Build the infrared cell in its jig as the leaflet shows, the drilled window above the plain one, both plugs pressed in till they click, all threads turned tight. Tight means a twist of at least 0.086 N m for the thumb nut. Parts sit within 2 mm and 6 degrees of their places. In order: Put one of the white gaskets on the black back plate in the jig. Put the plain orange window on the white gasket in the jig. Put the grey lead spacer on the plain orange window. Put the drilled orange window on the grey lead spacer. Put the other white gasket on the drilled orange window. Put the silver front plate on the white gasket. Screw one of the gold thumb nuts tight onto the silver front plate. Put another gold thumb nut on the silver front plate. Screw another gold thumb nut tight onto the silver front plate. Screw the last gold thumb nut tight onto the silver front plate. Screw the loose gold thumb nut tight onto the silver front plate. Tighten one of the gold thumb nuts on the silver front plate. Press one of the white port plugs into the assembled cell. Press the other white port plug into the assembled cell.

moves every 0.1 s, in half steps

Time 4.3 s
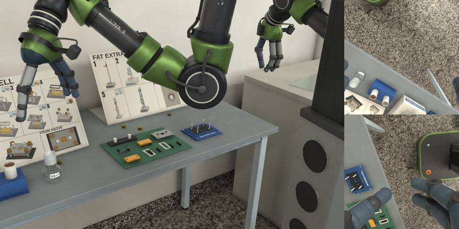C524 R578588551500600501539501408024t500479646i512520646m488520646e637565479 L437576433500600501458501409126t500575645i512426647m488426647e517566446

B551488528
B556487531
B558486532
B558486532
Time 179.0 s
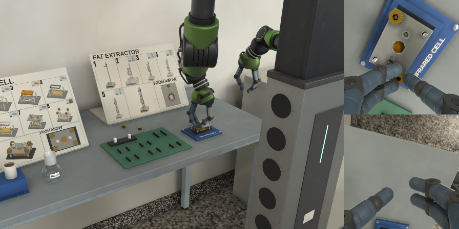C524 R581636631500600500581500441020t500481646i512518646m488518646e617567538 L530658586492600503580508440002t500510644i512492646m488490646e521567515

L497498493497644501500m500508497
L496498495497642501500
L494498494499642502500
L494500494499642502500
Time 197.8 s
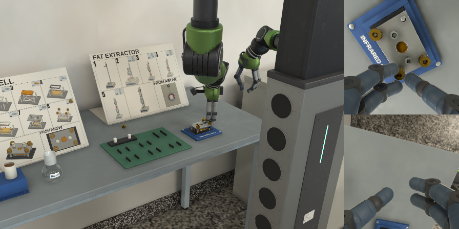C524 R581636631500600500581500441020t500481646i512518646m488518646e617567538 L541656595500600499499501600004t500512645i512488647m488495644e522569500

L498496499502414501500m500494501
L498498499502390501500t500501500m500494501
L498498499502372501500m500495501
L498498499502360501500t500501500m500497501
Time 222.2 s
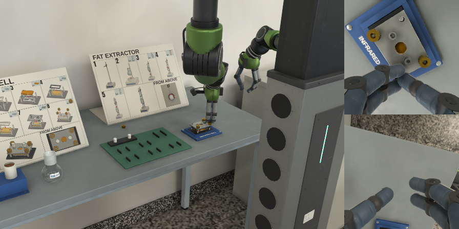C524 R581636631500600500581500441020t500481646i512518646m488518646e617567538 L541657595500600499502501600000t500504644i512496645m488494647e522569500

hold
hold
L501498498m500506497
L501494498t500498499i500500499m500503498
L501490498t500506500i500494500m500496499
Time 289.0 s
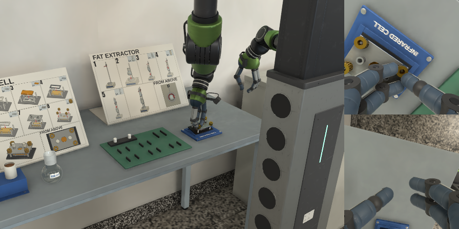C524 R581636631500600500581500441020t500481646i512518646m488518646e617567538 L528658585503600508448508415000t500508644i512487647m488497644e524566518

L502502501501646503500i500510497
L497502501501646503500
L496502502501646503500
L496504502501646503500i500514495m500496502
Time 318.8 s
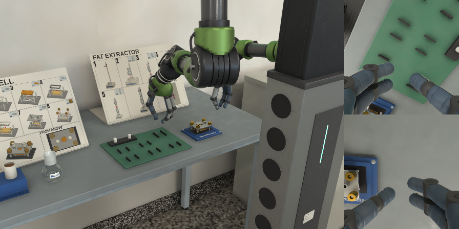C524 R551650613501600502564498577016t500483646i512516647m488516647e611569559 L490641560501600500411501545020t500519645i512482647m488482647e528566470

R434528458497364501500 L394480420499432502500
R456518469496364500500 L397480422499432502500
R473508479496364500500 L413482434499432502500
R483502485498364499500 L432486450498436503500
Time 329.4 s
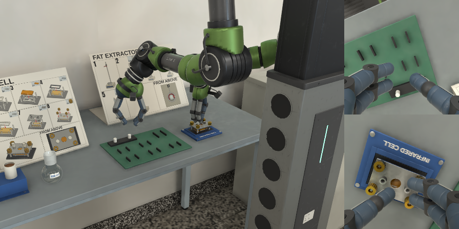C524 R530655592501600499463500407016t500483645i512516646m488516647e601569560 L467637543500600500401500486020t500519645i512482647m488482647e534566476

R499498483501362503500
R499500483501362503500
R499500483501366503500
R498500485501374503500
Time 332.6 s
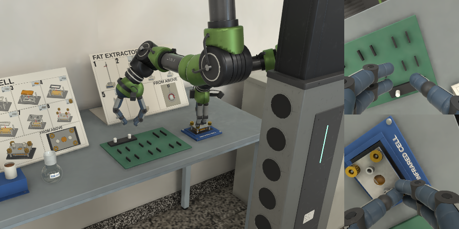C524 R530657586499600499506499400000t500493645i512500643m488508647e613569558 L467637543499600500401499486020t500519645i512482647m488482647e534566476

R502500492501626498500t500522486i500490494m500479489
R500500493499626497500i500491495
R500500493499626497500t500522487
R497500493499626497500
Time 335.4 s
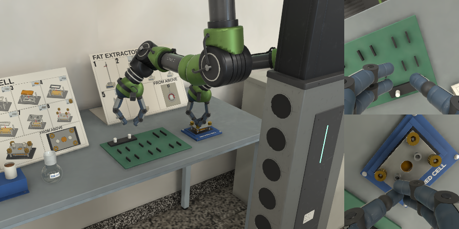C524 R529657587500600500599500484000t500494644i512499642m488509647e620569554 L467637543499600500401500486020t500519645i512482647m488482647e534566476

R503500499
hold
hold
R502498501i500493496m500479489
R502494501t500513492i500499499m500486493
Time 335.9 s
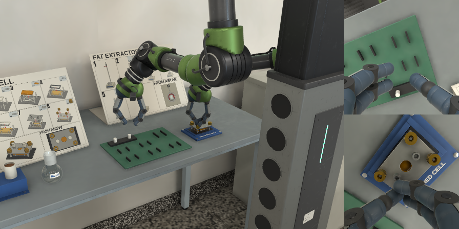C524 R529657587500600500598500482000t500494644i512499642m488509647e620569554 L467637543500600500401500486020t500519645i512482647m488482647e534566476

R502492501t500499498i500510502m500499497
R503492499500496500500t500490501i500516504m500507499
R500494500500472500500t500489502i500515504m500508500
R498496499500442500500m500508501
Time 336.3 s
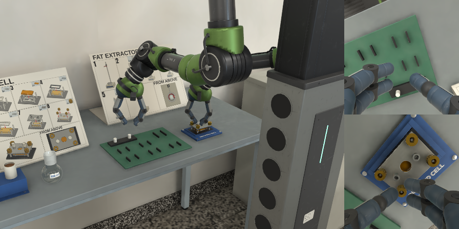C524 R529656588501600500599499486008t500487645i512512646m488513646e621569554 L468637543499600500401499486020t500519645i512482647m488482647e534566476

R496498500499418502500
R492498498499396502500m500501500
R493498496499380502500
R491498495499368502500
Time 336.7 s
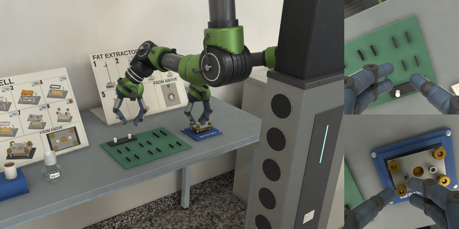C524 R528656587500600501587499550016t500483646i512516647m488516647e615569556 L468637543499600500401499486020t500519645i512482647m488482647e534566476

R494498494499370502500
R496502495497408501500
R499506497498450499500
R501508498
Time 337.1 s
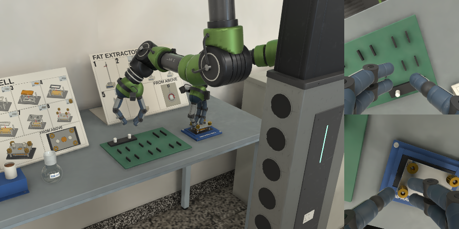C524 R527656587500600500553500585016t500483646i512516647m488516647e606569561 L467637543500600500401500486020t500519645i512482647m488482647e534566476

Rt500505500i500496500m500496500
Rt500506500i500495500m500495500
Rt500506500i500495500m500495500
Rt500506500i500495500m500495500
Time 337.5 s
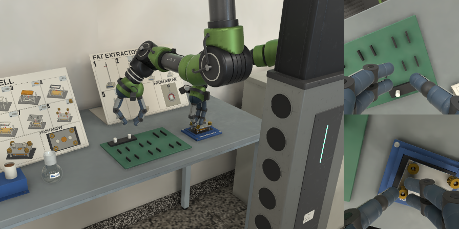C524 R527657587500600500551500586007t500488646i512512647m488512647e605569561 L468637543499600500401499486020t500519645i512482647m488482647e534566476

Rt500506500i500495500m500495500
Rt500505500i500494500m500495500
Ri500495500m500494500
Rt500506497i500496498m500495498
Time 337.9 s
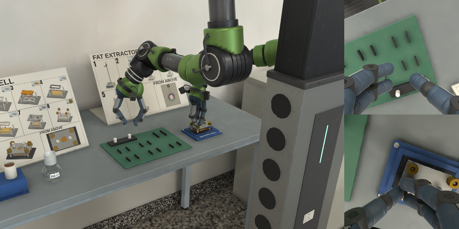C524 R527657587500600500551500586000t500494646i512506647m488509648e605569561 L467637543499600500401500486020t500519645i512482647m488482647e534566476

Rt500515492i500490495m500488494
Rt500522486i500484491m500481490
Rt500524485i500484491m500479489
Rt500518490i500491495m500483492
Rt500512494i500497499m500488495
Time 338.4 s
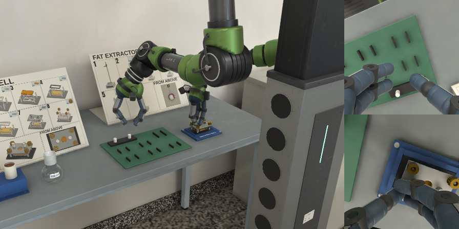C524 R527657587500600500551500586000t500495645i512500644m488509647e605569562 L467637543500600500401500486020t500519645i512482647m488482647e534566476

R503500499499518502500t500511494i500498499m500489495
R504500500500552500500t500511495
R505500503500580500500
R508500502500596500500t500513493i500494497m500487494
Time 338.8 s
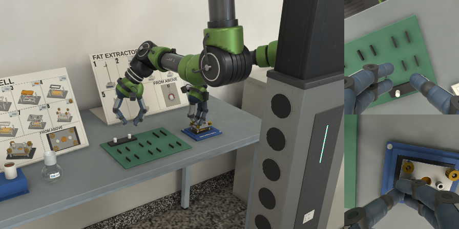C524 R527657587501600500570500572000t500495645i512502645m488509647e609569559 L467637543500600500401500486020t500519645i512482647m488482647e534566476

R508500502502602501500t500516492i500493497m500486494
R508500502502604501500t500518490i500491496m500484493
R508500502502602501500t500520488i500490494m500481491
R508500502502596501500t500522486i500488493m500480490
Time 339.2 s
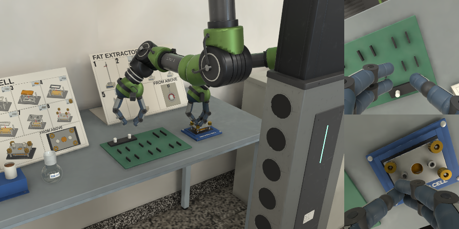C524 R528657587501600499596499527000t500495645i512501644m488509647e617569555 L467637543500600500401500486020t500519645i512482647m488482647e534566476

R508500502502584501500t500523486m500479490
R506500501501554503500
R504500500
R503500499502508501500
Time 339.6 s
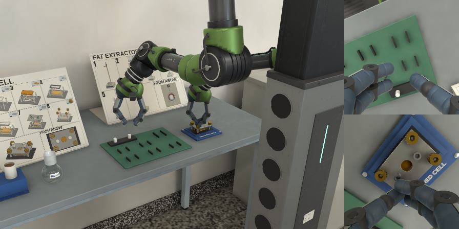C524 R529657587500600499598500483000t500495645i512500644m488510648e620569554 L467637543500600500401500486020t500519645i512482647m488482647e534566476

hold
hold
hold
R504498500
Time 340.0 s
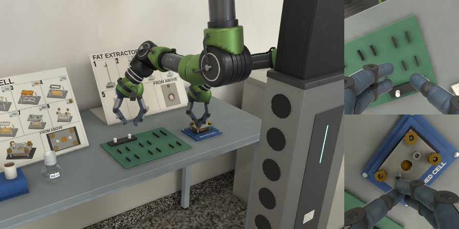C524 R529657587500600500598500482000t500495645i512500644m488510648e620569554 L467637543499600500401500486020t500519645i512482647m488482647e534566476

R504494500t500518489i500493496m500482491
R503490499t500504496i500504500m500493496
R503486499500500500500t500491500i500514503m500504499
R500488500500490500500t500488501i500515503m500507499
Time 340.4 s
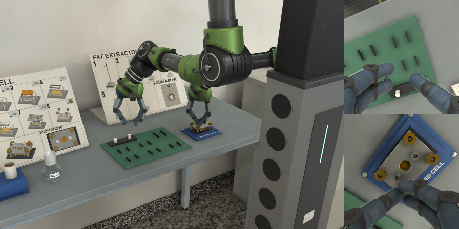C524 R529655588500600500598500482000t500492644i512507645m488509646e621569554 L467637543500600500401500486020t500519645i512482647m488482647e534567476

R499492502500476500500
R501498503500454500500
R501500503500432500500m500502500
R498500503500406500500
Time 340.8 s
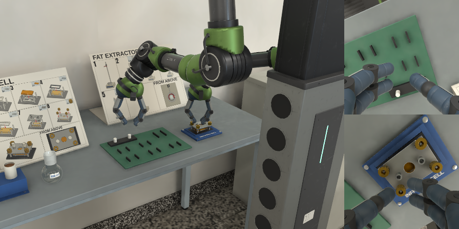C524 R529655588501600500599499511015t500483645i512515647m488516647e619569554 L468637543499600500401499486020t500519645i512482647m488482647e534566476

R495498504499384502500
R494498506499368502500
R494498506499358502500
R494498506499354502500
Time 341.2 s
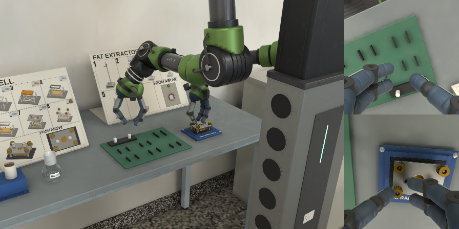C524 R528655589500600501571499570016t500483645i512516647m488516647e610569559 L468637543499600500401499486020t500519645i512482647m488482647e534566476

R496498507497354501500
R497498505498354499500
R497498505499354497500
R497498505499354497500
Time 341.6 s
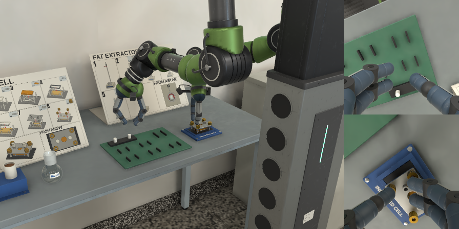C524 R527655590499600500482499598016t500483645i512516647m488516647e596568567 L467637543499600500401499486020t500519645i512482647m488482647e534566476

R499498506499354497500
R499498506501354498500
R499498506501354498500
R497498505502354497500
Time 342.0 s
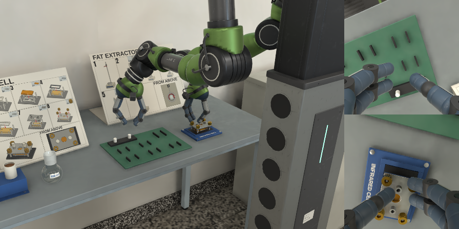C524 R526655591498600499419499559016t500483645i512516647m488516646e586565569 L467637543499600500401500486020t500519645i512482647m488482647e534566476

R498498503504354498500
R500498504503354499500
R500498504503354499500
R499498506501354498500
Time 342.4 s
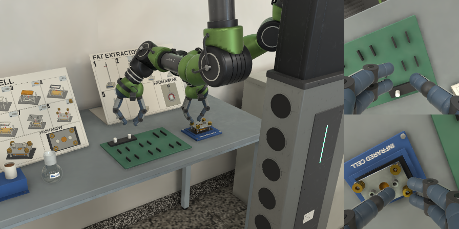C524 R526655592499600499403499477016t500483645i512516647m488516646e585565566 L467637543500600500401500486020t500519645i512482647m488482647e534566476

R499498506503354499500
R499498506502354501500
R500500504502354501500
R499500506502354501500
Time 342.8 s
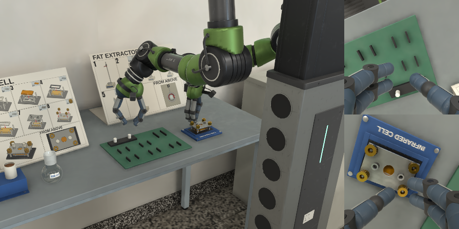C524 R525655593500600499455499411016t500483645i512516647m488516647e596568561 L467637543500600500401500486020t500519645i512482647m488482647e534566476

R499498506501356503500
R499498506501358503500
R499498506502364504500
R497498505501380505500
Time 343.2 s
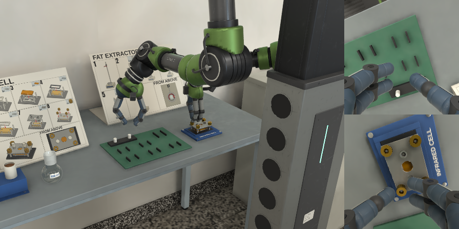C524 R525655594502600499545498411016t500483645i512516647m488516647e609569559 L467637543500600500401500486020t500519645i512482647m488482647e534566476

R498498503501400505500
R498496503501426505500
R498500503501450503500
R499506502501472503500
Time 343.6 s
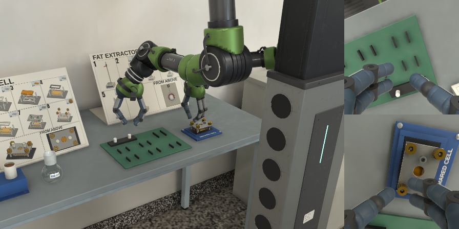C524 R524655595501600500577500436016t500483645i512516647m488516647e614569557 L467637543499600500401500486020t500519645i512482647m488482647e534566476

R500512500
R503510499
Rt500504500i500496500m500496500
Rt500505500i500495500m500495500
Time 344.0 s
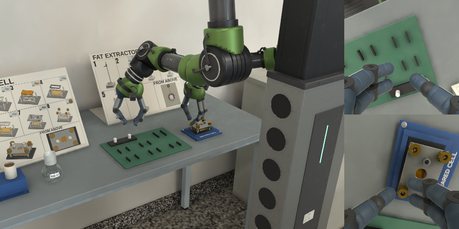C524 R524656595500600500580500440015t500484646i512515647m488516647e614569557 L467637543499600500401500486020t500519645i512482647m488482647e534566476

Rt500505500i500495500
R501500498t500505500i500495500m500495500
R501500498t500505500i500495500m500495500
Rt500505500i500494500m500495500
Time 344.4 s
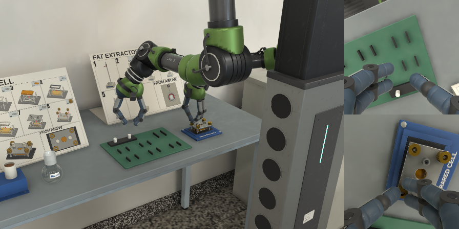C524 R524657595500600500580500440001t500491646i512508647m488509647e614569557 L467637543499600500401500486020t500519645i512482647m488482647e534566476

Rt500505500i500495500m500495500
Rt500502499i500498499m500498499
Rt500508495i500494496m500492496
Rt500515490i500488493m500486493
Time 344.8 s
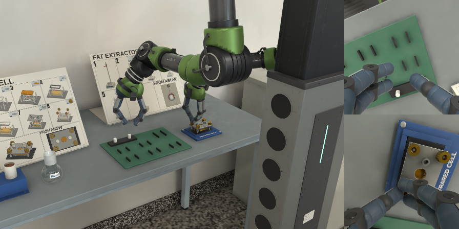C524 R524657595500600500580500440000t500494645i512503645m488508647e614569557 L468637543499600500401500486020t500519645i512482647m488482647e534566476

Rt500521486i500485491m500482490
Rt500521487i500487493
Rt500520488
hold
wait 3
